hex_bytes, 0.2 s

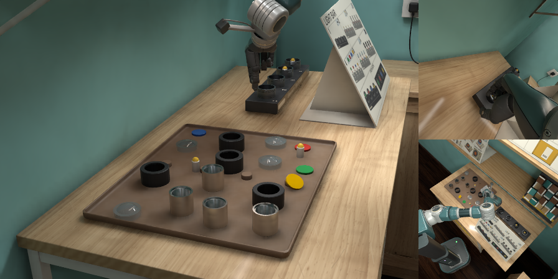R 102 398 1310, -1 100 5, -6 -5 100, 17, tips 15 24 125, 15 70 126, 6 43 74, -10 41 66, -22 39 60. Base. Camera 494, -1 39 92, 100 3 0

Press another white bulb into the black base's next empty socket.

92A5E47E481E7F36D2D1C800800800800800800800800800800800800800800800800800800
